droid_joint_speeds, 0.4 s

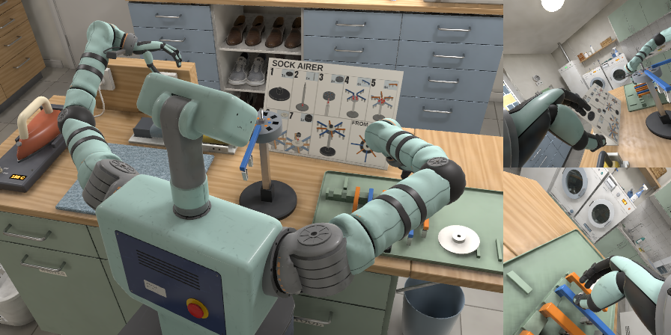R joints 89 50 -91 79 104 -114 162, 581 -290 970, 0 -1 -100, 24 -97 0, 20, tips 12 23 105, 20 55 105, 6 56 105. L joints 57 75 -13 56 163 -110 -5, 516 427 1215, 4 -54 -84, -64 64 -43, 48, tips 13 -9 104, 18 -70 105, 3 -70 105. Torso joints 282. Base. Camera -454 -434 1879, 65 41 -64, 48 -87 -7

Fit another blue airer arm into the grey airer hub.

[-0.01, 0.00, 0.00, -0.01, -0.01, 0.01, -0.01, 0.75, 0.000, 0.000, 0.000, 0.000, 0.000, 0.000, 0.000, 0.000, 0.000, 0.00, 0.00, 0.00, 0.00, 0.00, 0.00, 0.00, 0.41, 0.000, 0.000, 0.000, 0.000, 0.000, 0.000, 0.000, 0.000, 0.000, 0.000, 0.000, 0.000, 0.000]
